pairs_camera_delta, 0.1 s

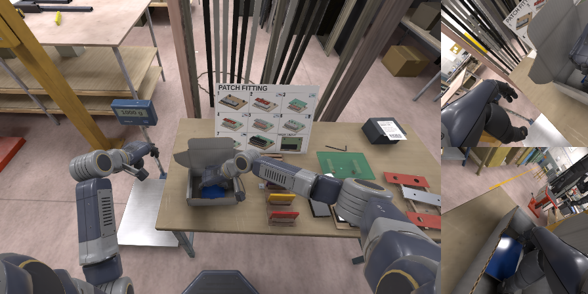R -30 160 785, -1 49 87, -100 2 -2, 61, tips 16 -6 125, 15 96 126, 6 45 63, -10 43 56, -22 41 51. L -250 58 693, 0 50 87, -31 82 -47, 59, tips 15 -10 124, 24 -84 126, 6 -84 125, -10 -40 66, -21 -39 60. Base. Head 0 52. Camera 1560, 0 -61 -79

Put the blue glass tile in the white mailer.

R: position x=+0 y=+1 z=+8 rotation rx=+1.2 ry=+0.1 rz=-0.1 grip=+2 thumb thumb_x=+0 thumb_y=-2 thumb_z=+0 index index_x=+0 index_y=+2 index_z=+0 middle middle_x=+0 middle_y=+0 middle_z=+0 ring ring_x=+0 ring_y=+0 ring_z=+0 little little_x=+1 little_y=-1 little_z=+1 | L: position x=+0 y=+0 z=+0 grip=+1 thumb thumb_x=+0 thumb_y=+0 thumb_z=+0 index index_x=+0 index_y=+1 index_z=+0 middle middle_x=+0 middle_y=+0 middle_z=+0 ring ring_x=+0 ring_y=+0 ring_z=+0 little little_x=+0 little_y=+0 little_z=-1
